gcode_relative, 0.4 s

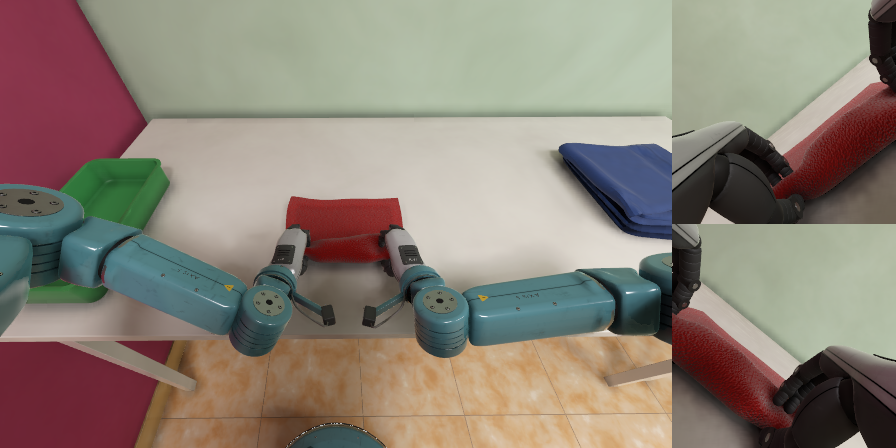R 484 -104 823, 48 9 -87, 88 0 48, 26, tips 16 28 124, 21 68 125, 4 70 125. L 485 67 823, 48 -9 -87, -88 0 -48, 16, tips 17 -36 122, 21 -66 124, 4 -68 124. Base. Head 0 50. Camera 171 0 1292, 64 0 -77, 0 -100 0

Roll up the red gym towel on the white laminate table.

T1 G91 G1 X3.0 Y0.2 Z-1.0 A0.0 B-4.0 C0.1 S0.0
T1 M100 (thumb) 0.7 9.4 -3.0
T1 M100 (index) 0.0 -8.2 -1.9
T1 M100 (middle) 0.0 -5.7 -2.1
T2 G91 G1 X3.5 Y0.0 Z-1.1 A0.1 B-4.2 C0.0 S0.0
T2 M100 (thumb) 0.3 -3.1 0.0
T2 M100 (index) -0.6 3.2 0.2
T2 M100 (middle) 0.0 2.4 0.6
